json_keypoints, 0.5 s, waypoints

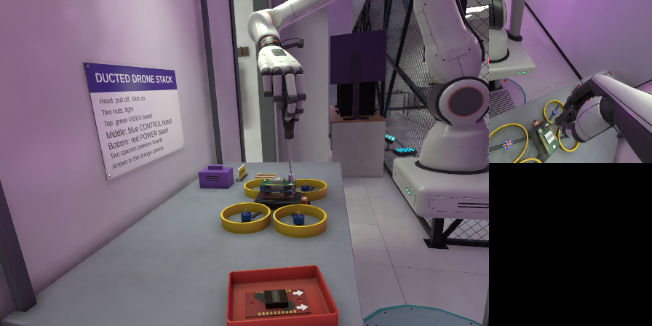R 493 69 1142, 1 1 -100, -48 88 0, 28, tips 21 41 177, 34 91 178, 9 90 178, -14 57 94, -30 55 85. Base. Camera 383 887 1215, 28 -93 -25, -96 -27 -8
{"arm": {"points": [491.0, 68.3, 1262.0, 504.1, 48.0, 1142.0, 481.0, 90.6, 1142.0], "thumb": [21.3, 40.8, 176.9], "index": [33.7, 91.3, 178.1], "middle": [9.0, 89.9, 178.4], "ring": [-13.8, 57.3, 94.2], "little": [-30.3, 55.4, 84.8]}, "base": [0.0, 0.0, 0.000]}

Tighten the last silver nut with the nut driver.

{"arm": {"points": [490.2, 68.9, 1262.4, 491.7, 53.2, 1142.4, 491.7, 85.1, 1142.5], "thumb": [22.2, 53.1, 173.4], "index": [32.7, 86.4, 177.1], "middle": [9.1, 85.3, 176.6], "ring": [-13.7, 57.3, 87.9], "little": [-29.1, 56.9, 78.8]}, "base": [0.1, -0.2, 0.000]}
